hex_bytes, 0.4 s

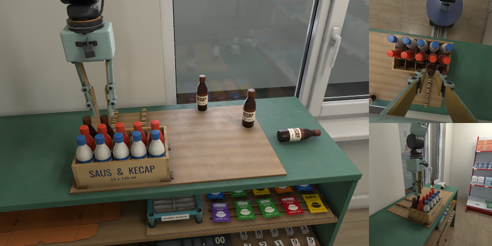R -252 457 783, 0 100 0, -99 0 -10, 32. Base. Camera 647, -1 55 84, 100 2 0

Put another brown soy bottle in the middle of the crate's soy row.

5AC4F65747E57F1800C33800800800
